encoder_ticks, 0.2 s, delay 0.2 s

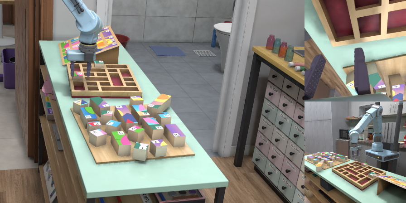R joints -39 42 -29 104 18 48 57, 542 164 96, 0 1 -100, 98 22 0, 48. Torso joints 484. Base. Camera 678 -1659 763, 6 92 -39, 99 -3 10
1603,2531,1713,3236,2255,2593,2700,48,484,0,0,2048

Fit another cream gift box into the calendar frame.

1770,2528,1733,3232,2228,2591,2543,48,484,0,0,2048
